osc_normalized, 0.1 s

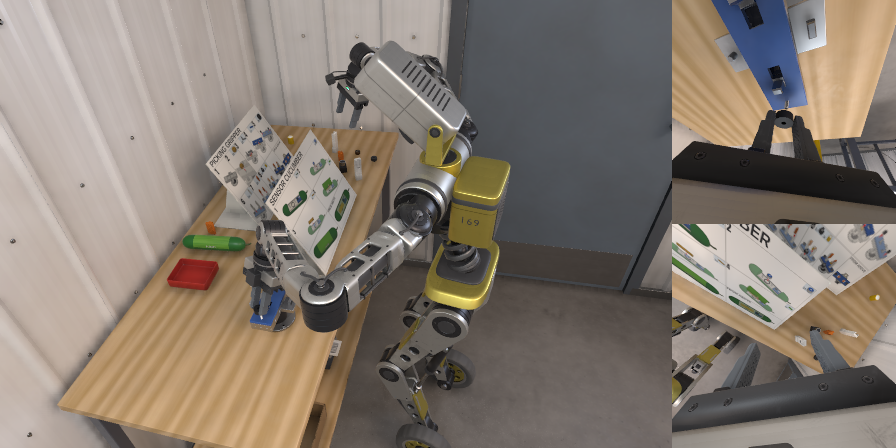R 406 -220 1183, 31 1 -95, 80 -54 26, 70. L 368 417 974, 13 37 -92, -94 33 0, 25. Base. Camera -213 1019 1883, 38 -67 -63, -90 -43 -7

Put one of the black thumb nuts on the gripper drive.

[0.000, 0.000, 0.000, 0.000, 0.000, 0.000, -0.28, -0.001, -0.002, -0.017, 0.000, 0.000, 0.000, 0.74, 0.000, 0.000, 0.000]
